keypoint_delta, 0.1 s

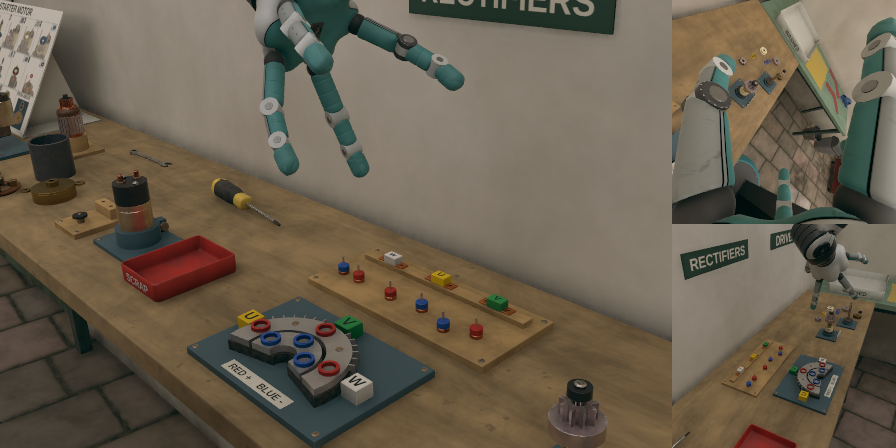R 22 161 635, 52 51 -69, -80 -1 -60, 158, tips 0 -90 147, 111 -36 130, 53 73 147, -53 73 147, -111 -36 130. Camera 1309, -2 40 92, 100 5 0

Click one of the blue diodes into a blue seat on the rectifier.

R500501502501499499501500499t500504500i501500498m498497500r502497500l499500498
